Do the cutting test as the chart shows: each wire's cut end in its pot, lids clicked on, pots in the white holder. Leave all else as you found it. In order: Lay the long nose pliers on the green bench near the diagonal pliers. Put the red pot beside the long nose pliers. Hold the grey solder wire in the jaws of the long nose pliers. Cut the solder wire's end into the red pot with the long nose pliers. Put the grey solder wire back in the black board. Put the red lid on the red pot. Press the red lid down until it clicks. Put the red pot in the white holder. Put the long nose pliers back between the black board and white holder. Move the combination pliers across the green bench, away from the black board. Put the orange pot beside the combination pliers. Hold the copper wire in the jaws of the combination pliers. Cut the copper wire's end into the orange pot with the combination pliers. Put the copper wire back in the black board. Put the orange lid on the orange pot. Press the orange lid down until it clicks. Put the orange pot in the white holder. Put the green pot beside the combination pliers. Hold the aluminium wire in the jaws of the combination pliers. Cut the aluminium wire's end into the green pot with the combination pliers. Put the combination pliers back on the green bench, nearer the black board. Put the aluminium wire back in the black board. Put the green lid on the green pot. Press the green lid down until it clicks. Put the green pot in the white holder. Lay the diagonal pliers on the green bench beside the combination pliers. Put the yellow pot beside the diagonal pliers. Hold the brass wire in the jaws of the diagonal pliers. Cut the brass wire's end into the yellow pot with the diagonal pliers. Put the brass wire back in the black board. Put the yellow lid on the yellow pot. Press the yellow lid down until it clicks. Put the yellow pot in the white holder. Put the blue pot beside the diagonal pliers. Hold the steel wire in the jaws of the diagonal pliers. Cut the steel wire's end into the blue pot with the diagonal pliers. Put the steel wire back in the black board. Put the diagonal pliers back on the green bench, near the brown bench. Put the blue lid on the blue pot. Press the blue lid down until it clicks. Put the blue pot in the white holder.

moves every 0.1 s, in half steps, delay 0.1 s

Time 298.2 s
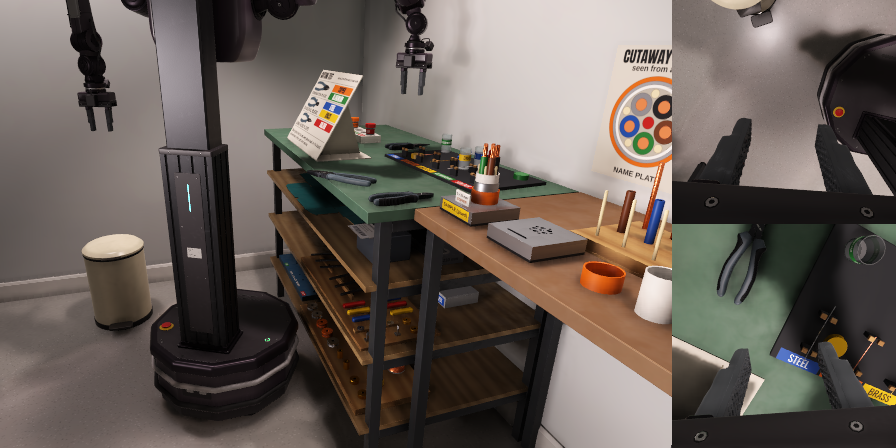C521 R566538655500600500578500437052e529442596 L297573663500600500600500492050e290428661

R534532503502536499500 L597518536500532500500
R534532503500534500500 L597518536500532500500
R535530501500534500500 L597518536500532500500
R533530501499534498500 L591518535500532500500
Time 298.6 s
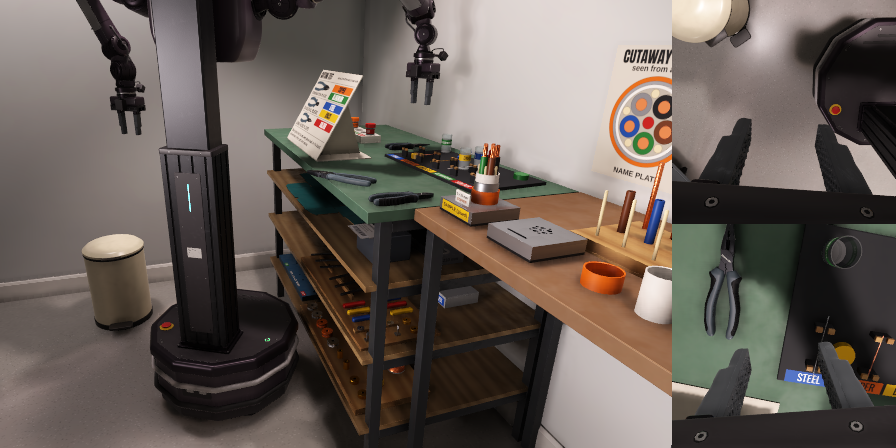C521 R574545656500600500558500419052e533449600 L319577672500600500594500467050e284441662

R531530502500534497500 L587516533500532500500
R533530501502534499500 L574512528500532500500
R534530500500534500500 L559510523500530500500
R533530501500534500500 L536508511500522500500
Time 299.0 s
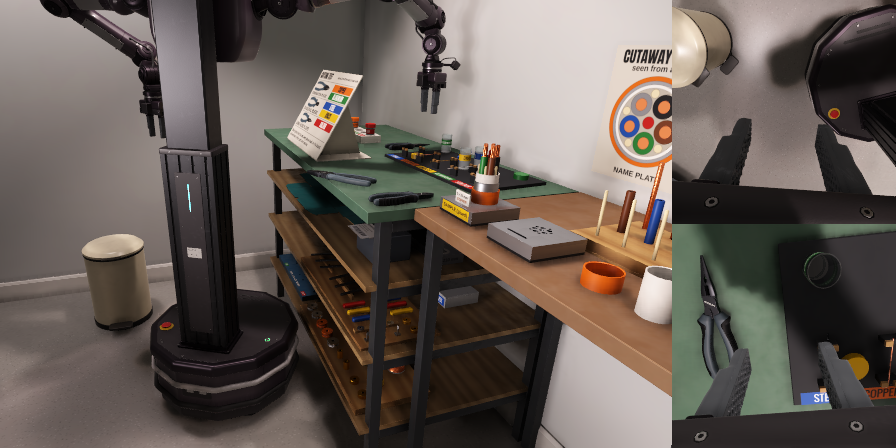C521 R581552657500600500535500406052e535458605 L339581679500600500583500445050e279471658

R533530501502534499500
R531528502502534499500
R525524502500536500500
R518520503499536498500 L497500497
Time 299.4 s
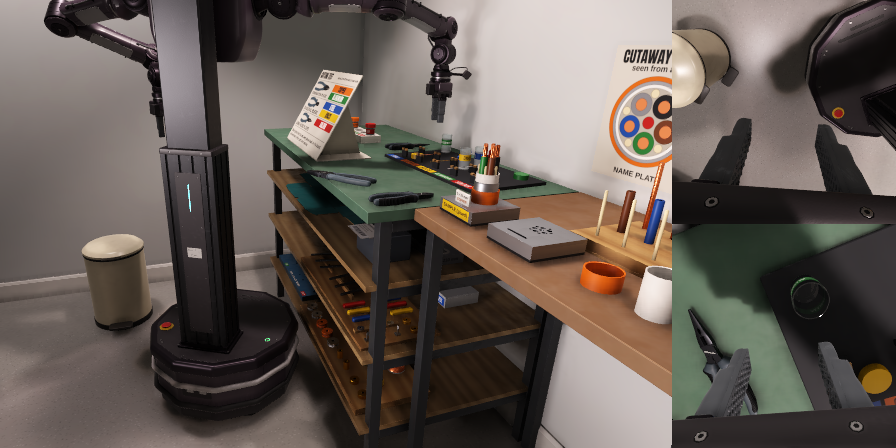C521 R589560658500600501509501400052e537470610 L344582681499600500578501437050e280482656

R514514501499534498500
R507508499500522500500
hold
hold
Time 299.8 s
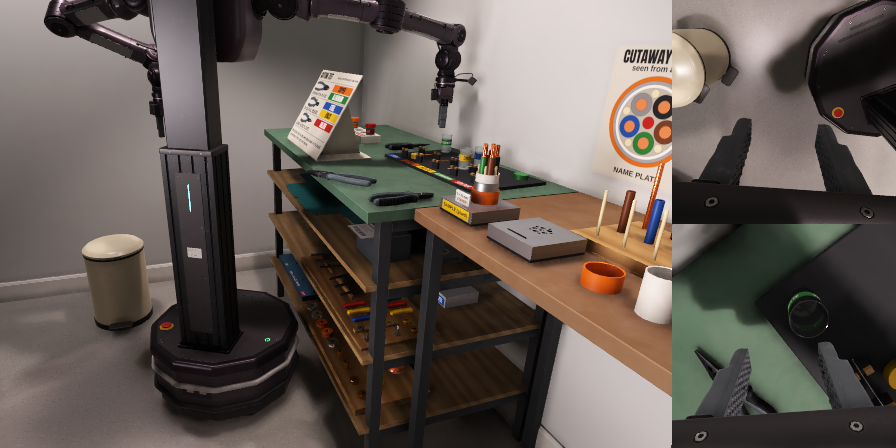C521 R593563658500600500485500401052e536478616 L344582681499600500578500437050e280483656

hold
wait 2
R494496500 L496500498
L494500500
R493496498
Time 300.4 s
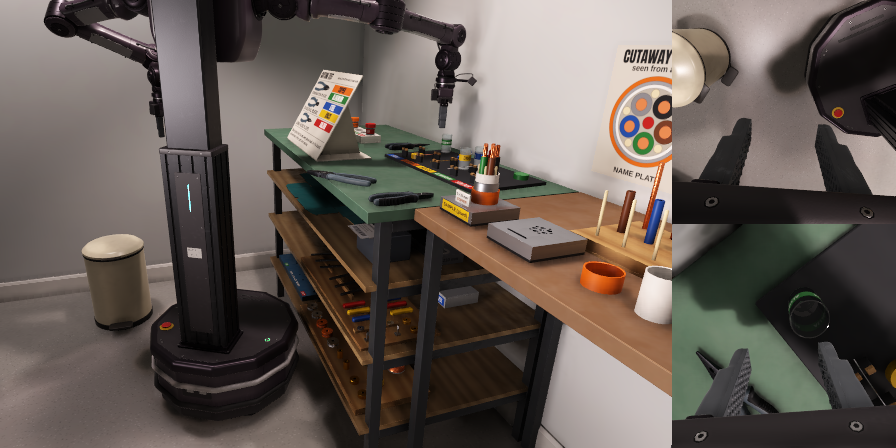C521 R593563658500600500485500401052e536478615 L344582681499600500578501437050e280482656

hold
L497500497
hold
R502504490
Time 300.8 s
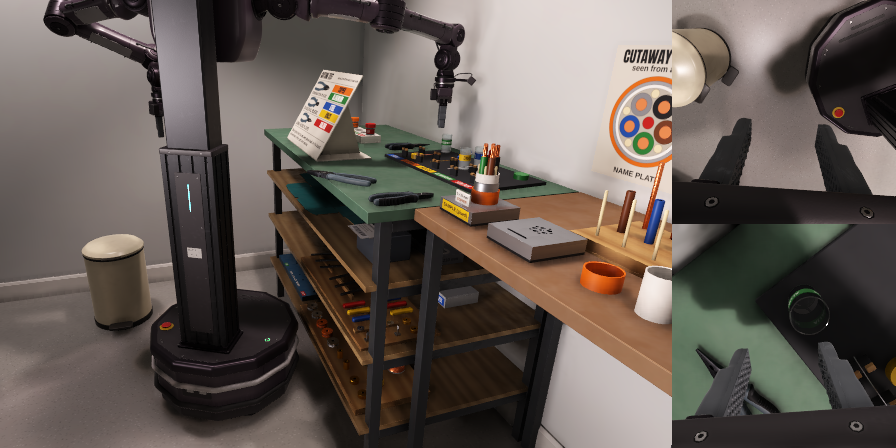C521 R592563658500600500485500401052e536477615 L343582681499600500578501437050e280482656

R513518475
R518530469
R516536473499502498500
R511536480
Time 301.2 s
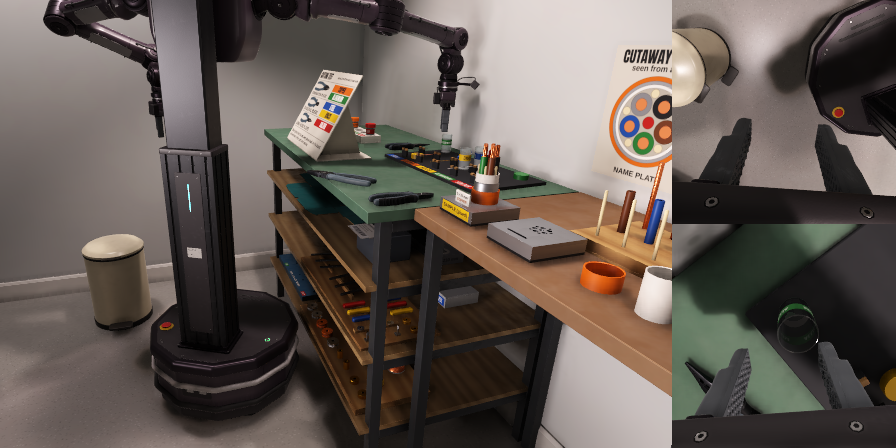C521 R595567655500600500485500401052e536479616 L343582681499600500578500437050e280482656

R505536488
R502534493
R499532496
R497524497
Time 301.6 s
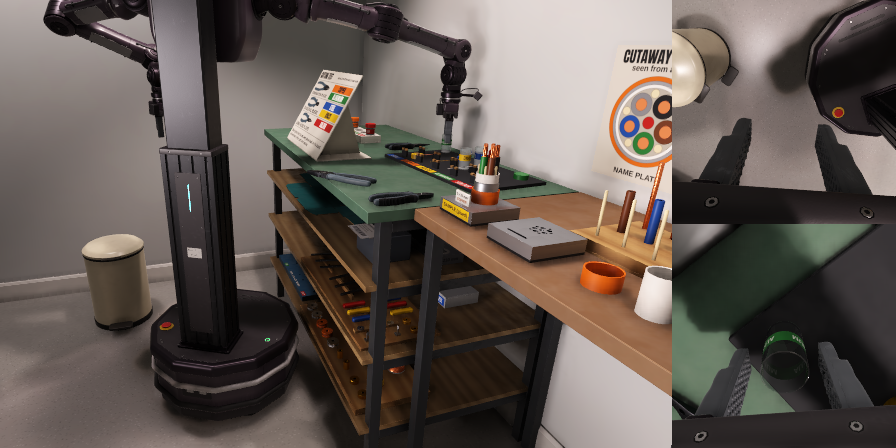C521 R597576652500600499484499401052e535484620 L343582681499600500578500437050e280482656

hold
R497500497
hold
hold
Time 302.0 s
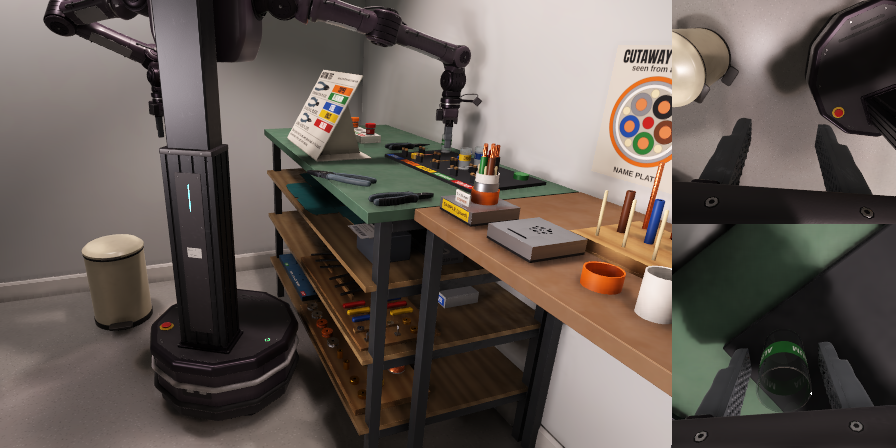C521 R598579651500600499484500401052e535486622 L343582681499600500578501437050e280482656

R497496500500500500497
hold
R496498498
hold
hold
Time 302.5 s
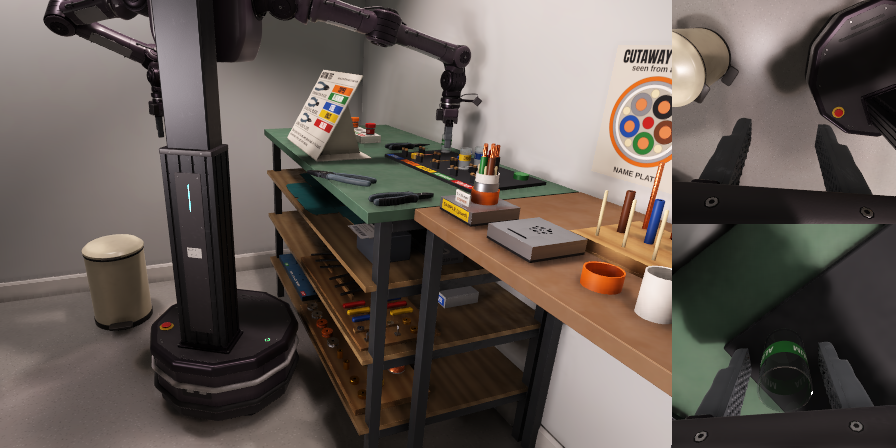C521 R598579652500600499484499401052e534486623 L343582681499600500578501437050e280482656

R497496497502500499497
hold
R496498498500500500497
hold
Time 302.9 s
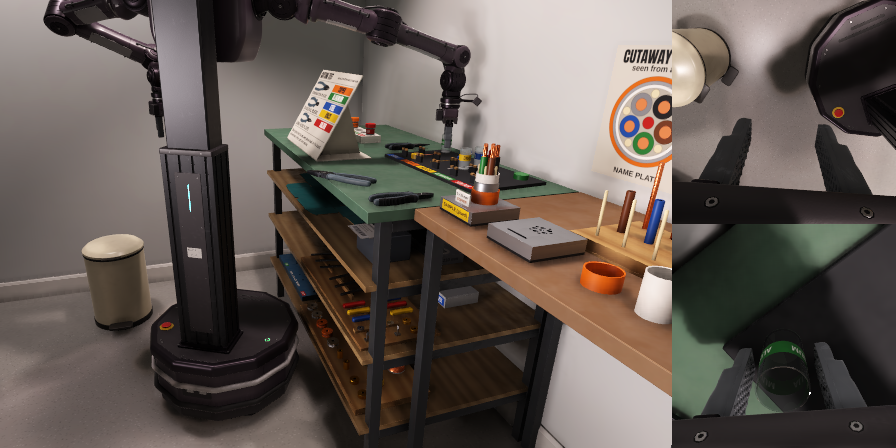C521 R598579651501600500484500401046e535486621 L343582681499600500578501437050e280482656

R497498500500500500497
hold
R496496498500500500497
hold
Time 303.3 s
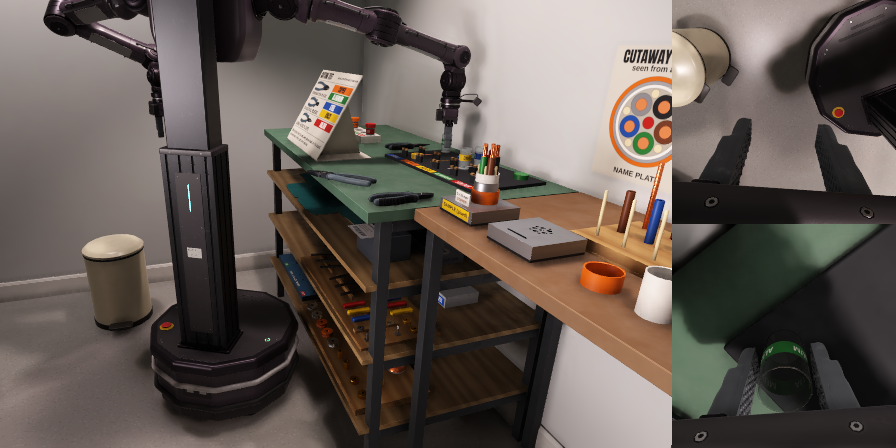C521 R598579652500600500484500401040e535486622 L343582681499600500578501437050e280482656

R497498497500500500497
hold
R496498498500500500497
hold
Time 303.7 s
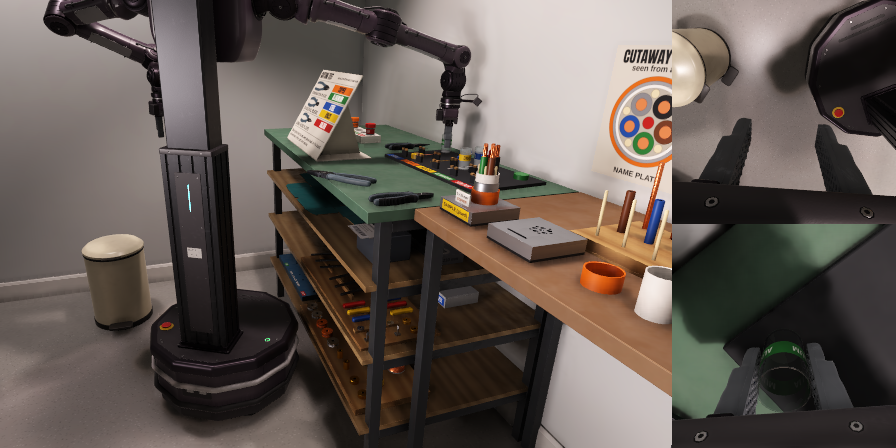C521 R598579652500600500484500401034e534486623 L343582681499600500578501437050e280482656

R496498498502500499497
hold
R497498497500500500497
R499498498500500500497
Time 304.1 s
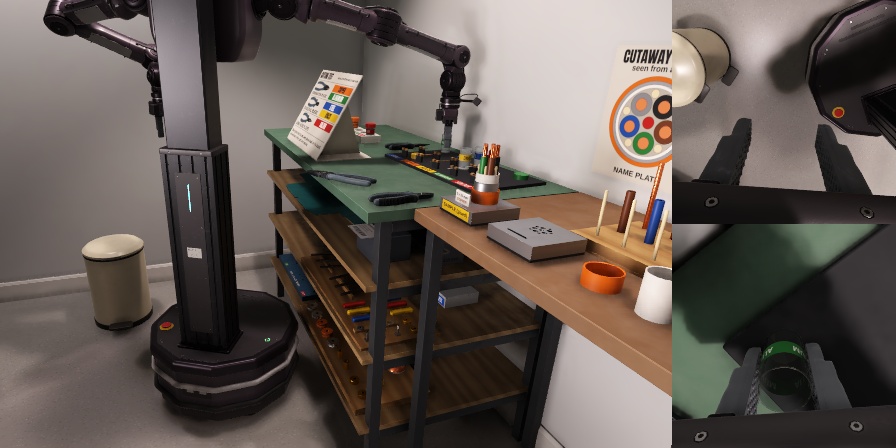C521 R597579651500600500484500401033e535486621 L343582681499600500578501437050e280482656

R497498500500500500497
R497498500500500500497
R496498498500500500497
R496498498500500500497
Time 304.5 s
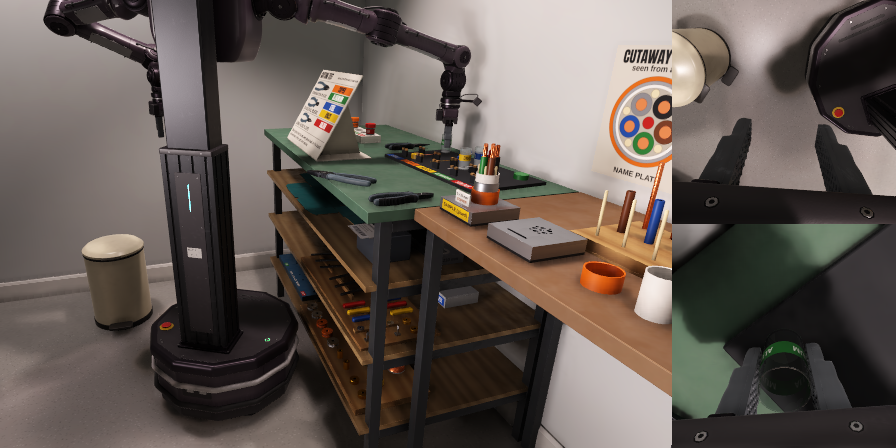C521 R598579652500600500484500401033e534486622 L343582681499600500578500437050e280482656

R497482497500500500497 L502500499500502500500
R497454497500500500497 L513502502499506498500
R493432492502500499497 L514502504500506497500
R480426483502498499497 L507500502
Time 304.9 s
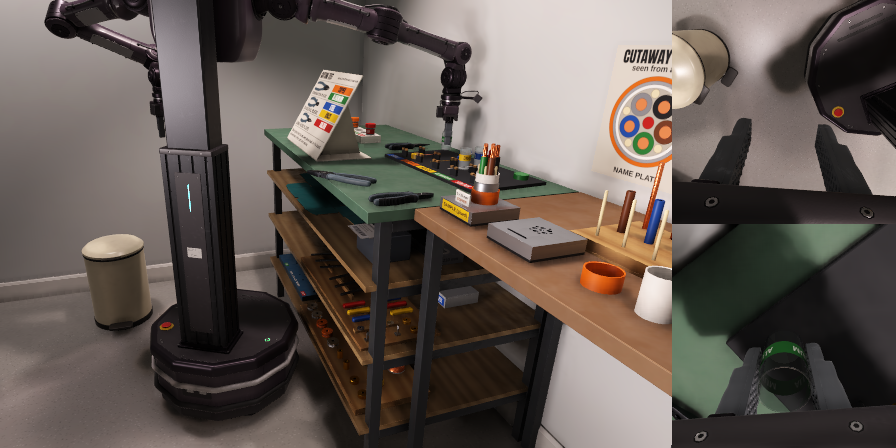C521 R598575652500600500484500401033e535484620 L345582681500600500576500435050e280484656

R466430476499496498497
R451452471500494500500e496374446
R435476461501490502500e485386455
R423490447501490502500
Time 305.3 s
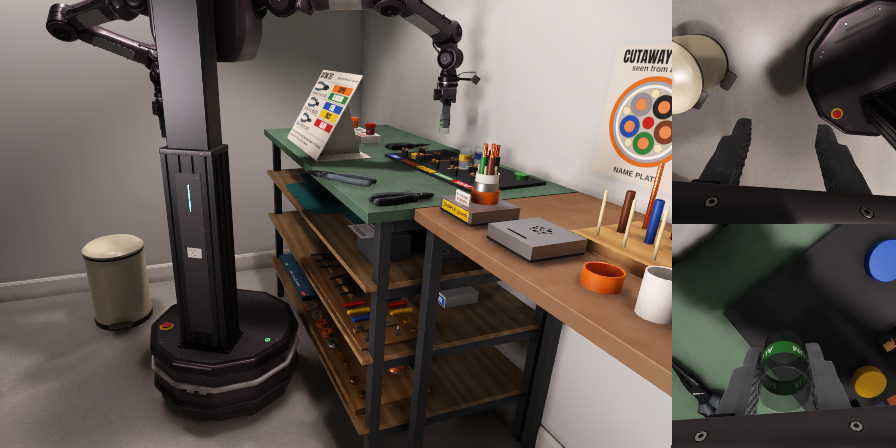C521 R592561648502600499487500401033e536463607 L346582682501600500576500435050e281486656

R417498440500488503500
R414500437500486503500
R414500437500486500497 L499500498
R414498440500488500497
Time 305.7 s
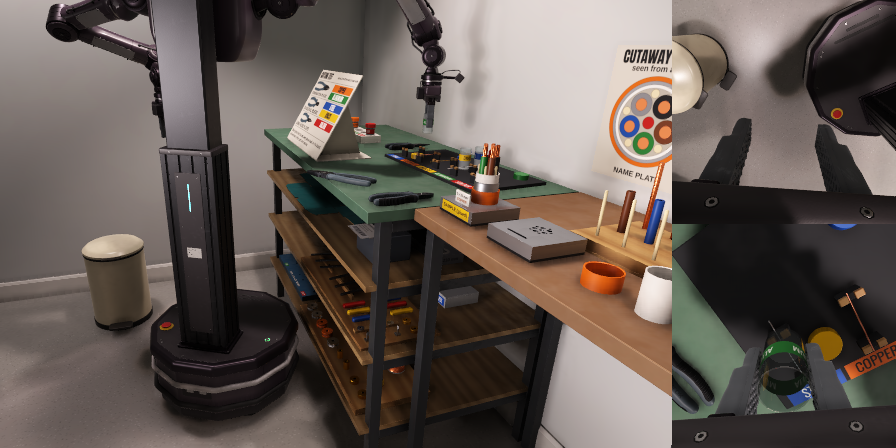C521 R575560635501600500496500400033e530443597 L346582682501600500576500435050e281486656

R414498442501488502497
R415498441500486500497
R417498440500486500497
R417498440498486501497
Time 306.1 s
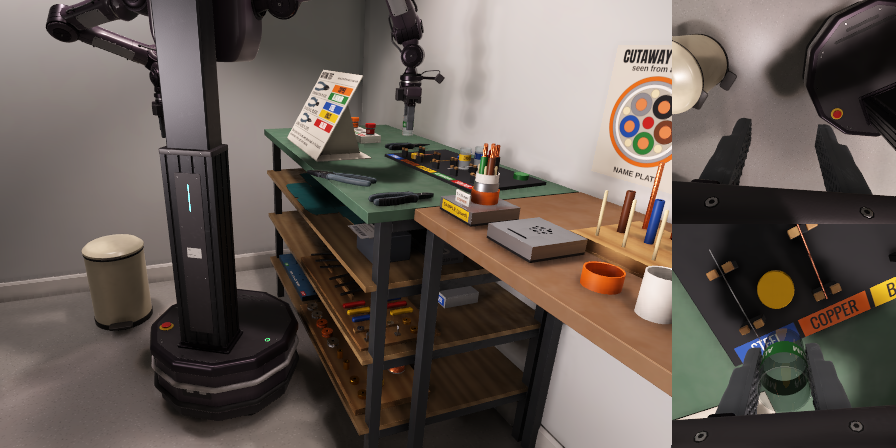C521 R556560622501600500506500400033e521432589 L346582682501600500576500435050e281486656

R417500440498486501497
R417500440501488502497
R417498440501488502497e466464495
R415498438500486500500e470464505
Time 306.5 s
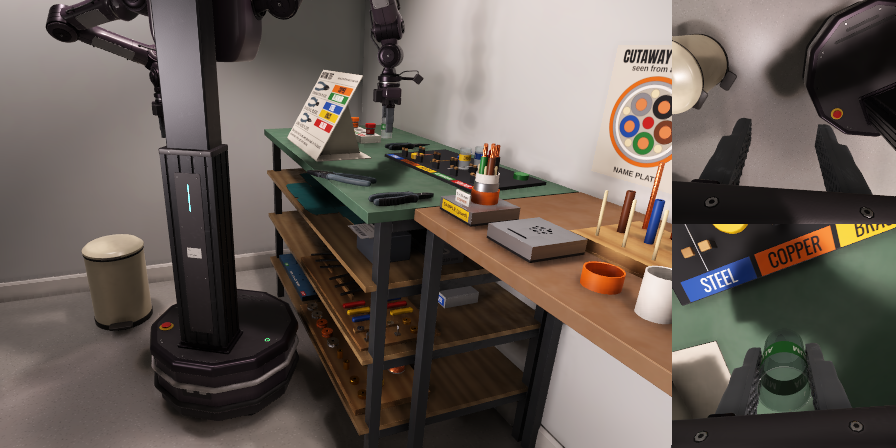C521 R538561609500600500516500401033e513424584 L346582682501600500576500435050e281486656

R417498440500486500500
R418500441500488500497e478476505
R417500440500488500497e499478533
R423500445500488500500e519486550
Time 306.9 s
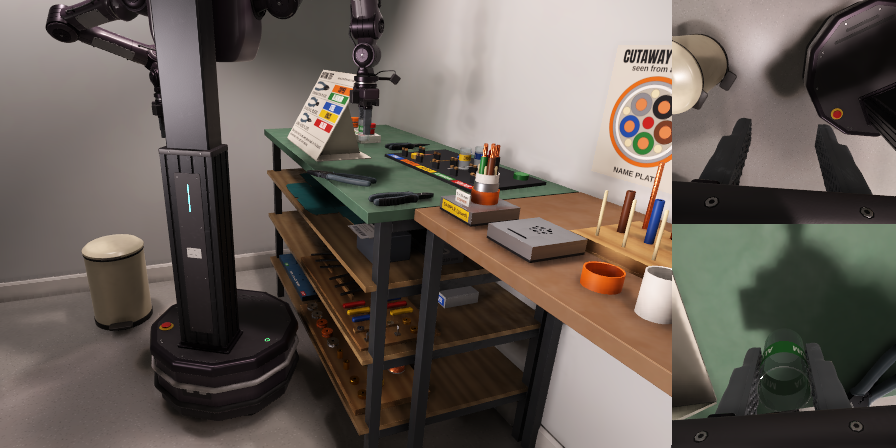C521 R520560596501600500526500403033e507417585 L346582682501600500576500435050e281486656

R438500453498488501500e530500550
R456500467498488501500e528508539
R480498483e517506520
Re505502506
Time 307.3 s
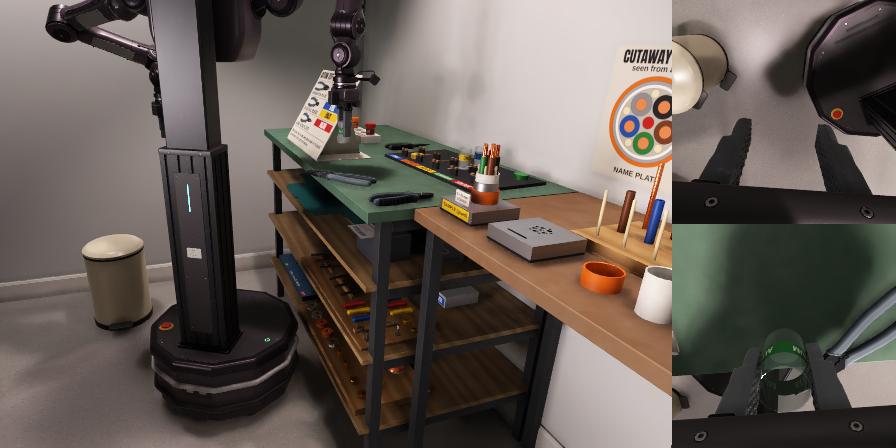C521 R506560586500600499535499406033e512416595 L346582682501600500576500435050e281486656

hold
R499500498502500499497
R499500498502500499497
R500500500501500502497
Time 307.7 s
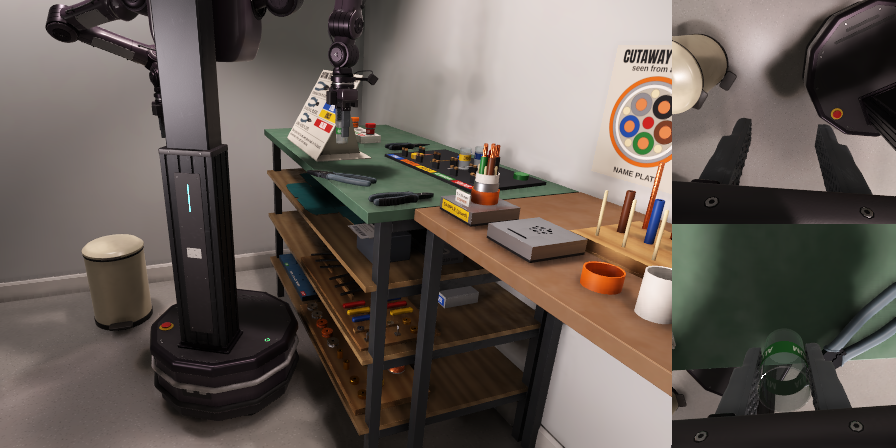C521 R505560585501600500535499406033e513416596 L346582682501600500576500435050e281486656

R500500500500500500497
R500500500500500500500
R499500498500500500497
hold
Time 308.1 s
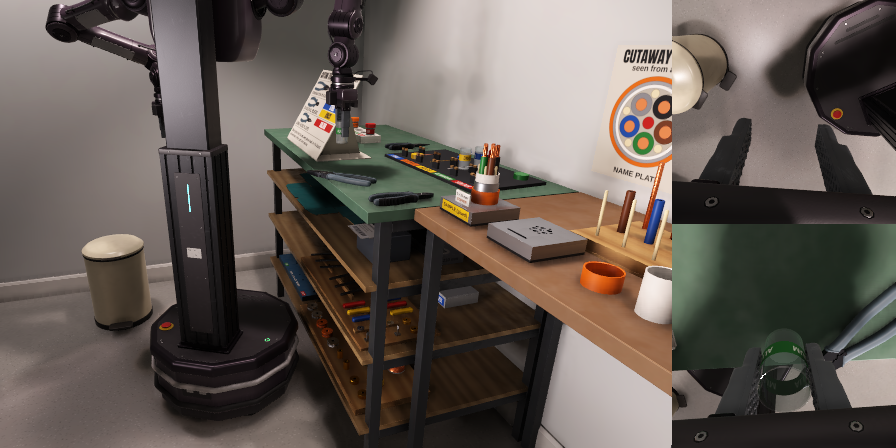C521 R505560586500600500535500406033e513416596 L346582682501600500576500435050e281486656

R499500498500500500497 L502498499
R499500498500500500497
R499500498500500500497
R499498498500500500497 L499500498
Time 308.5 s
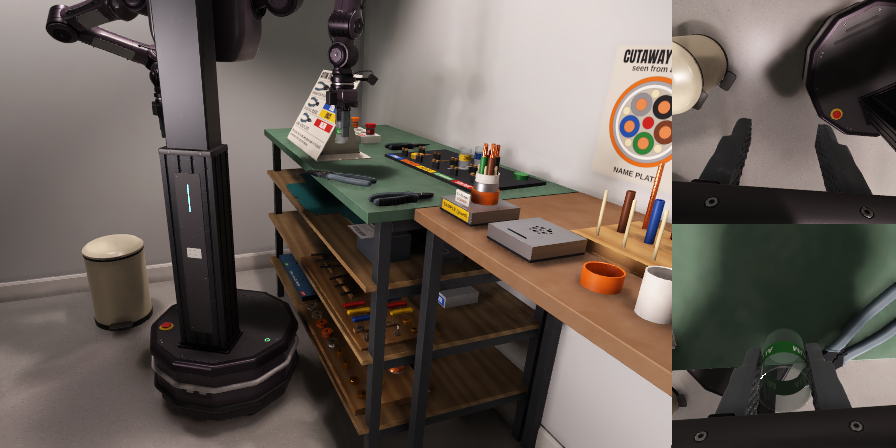C521 R505560585500600500535500406033e513416596 L346582682501600500576500435050e281487656

R502500499500500500497
R502522499500500500497e528526508
R500548500501500502497e552558508
R502558499501498502497
R502556499500498500497
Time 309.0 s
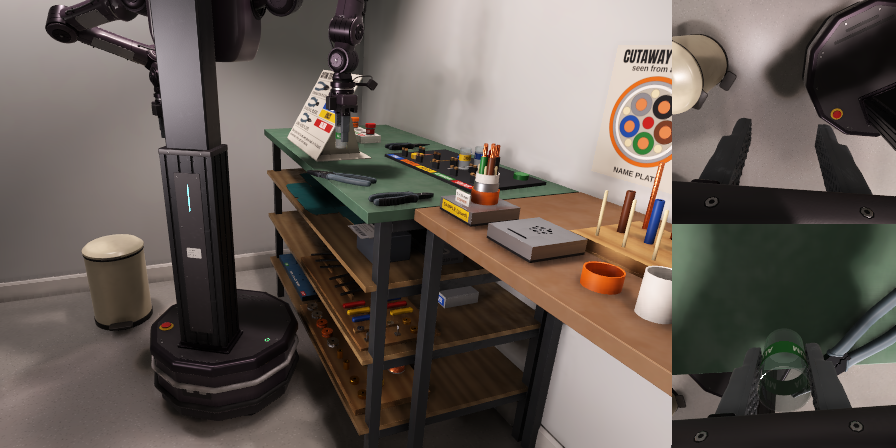C521 R505565586500600500535500406033e519423597 L346582682501600500576499435050e281487656

R500548497500500500497
R499542498500500500497
R497538497
R499536498
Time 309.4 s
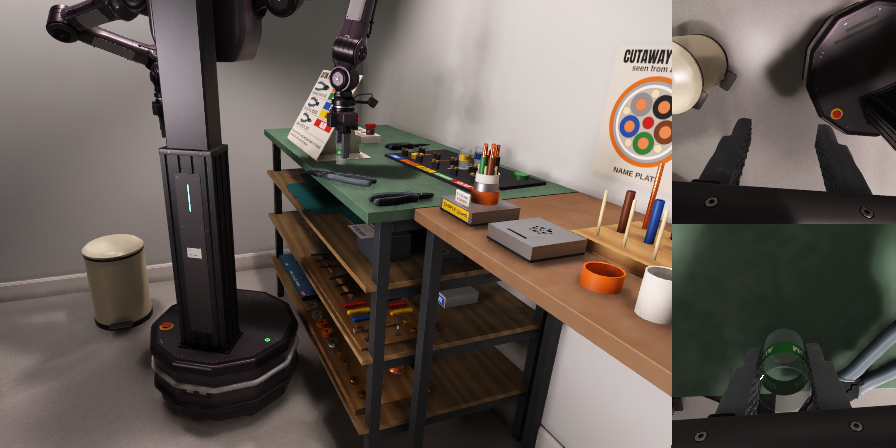C521 R506577586499600500536500407033e526435595 L346582682501600500576500435050e281487656

R500522500
hold
R499500498
hold
R499500498500500500519
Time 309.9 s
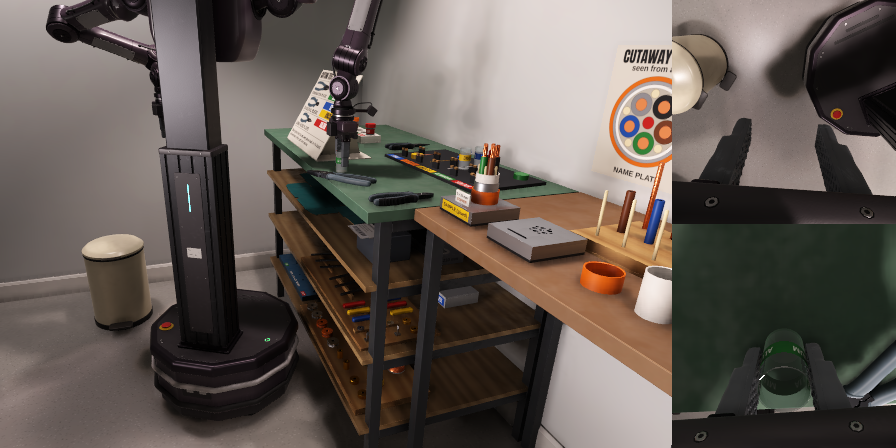C521 R506582586500600500536500407033e529441595 L346582682501600500576500435050e281487656

hold
hold
hold
hold
hold
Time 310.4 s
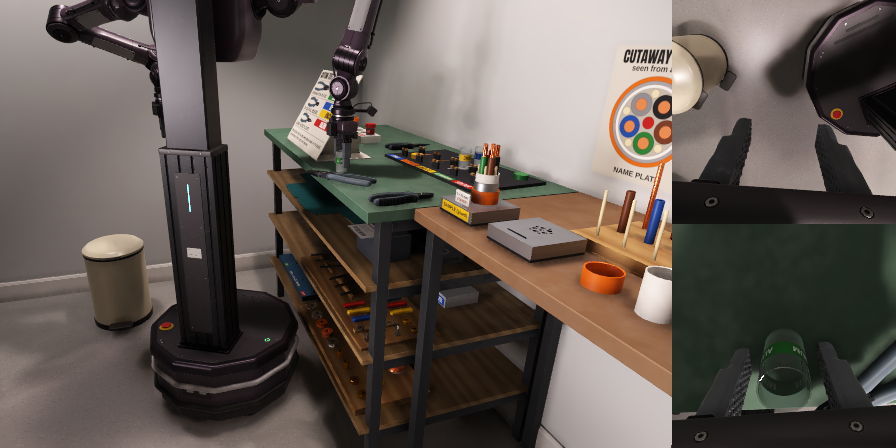C521 R506582586500600500536500407052e529441595 L346582682501600500576500435050e281487656

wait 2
R499498498
R499474498
R499440498
R499418498
R497414497
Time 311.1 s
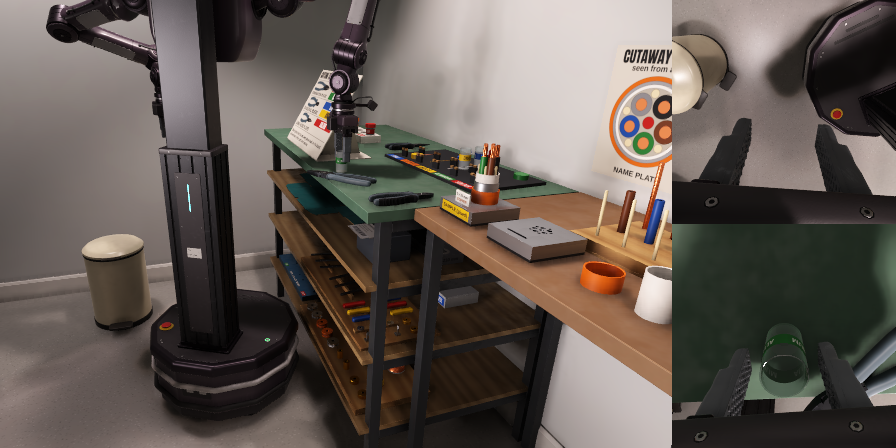C521 R506576586500600500536500407052e525434595 L346582682501600500576500435050e281487656

R497442500
R497478500
hold
hold
